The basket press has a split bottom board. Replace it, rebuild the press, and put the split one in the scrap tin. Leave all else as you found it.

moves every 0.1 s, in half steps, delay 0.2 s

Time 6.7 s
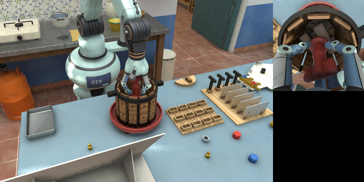C536 R498632433500600500423500564032t500474645i520512644m481511644e459520493

Rt500529486i467481477m532481478
Rt500527485i465480473m533481474
hold
Ri466482474
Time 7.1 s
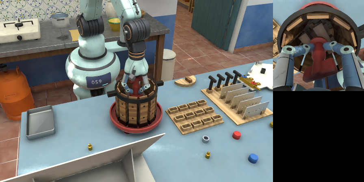C536 R498632433500600500423500564025t500480643i519510644m483510643e459520493

Rt500522487
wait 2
R502498500500456500500
R502498500500410500500
R502498500500394500500
R502498500500392500500
R502498500498392500500
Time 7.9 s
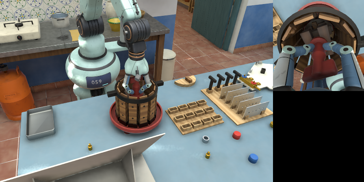C536 R498632433500600500407500536024t500481643i518510644m482509643e459520493

R502498500498392500500
R502498500500390500500i467482475m534483474
R502498500500392500500
R502498500500392500500
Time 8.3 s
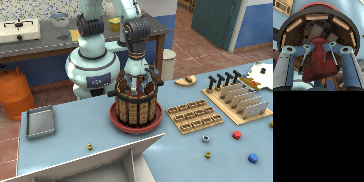C536 R498632433500600500406500467024t500481643i517510644m482509643e459520493

R502498500500392500500i468482475m535485474
R502498500500394500500
R502498500498394500500
R502498500498394500500
